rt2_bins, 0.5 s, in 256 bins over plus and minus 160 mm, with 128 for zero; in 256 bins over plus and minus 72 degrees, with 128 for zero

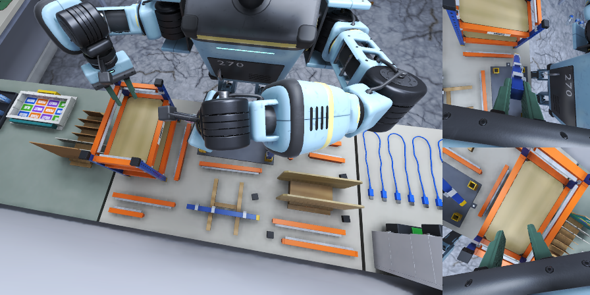R 342 -332 331, 21 2 -98, 70 -70 14, 38. L 412 -78 393, -40 -40 -82, -92 24 32, 18. Base. Camera 627 36 834, -33 -11 -94, -18 98 -5

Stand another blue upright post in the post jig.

0 127 126 127 127 128 128 166 108 107 108 141 90 63 255 128 128 128
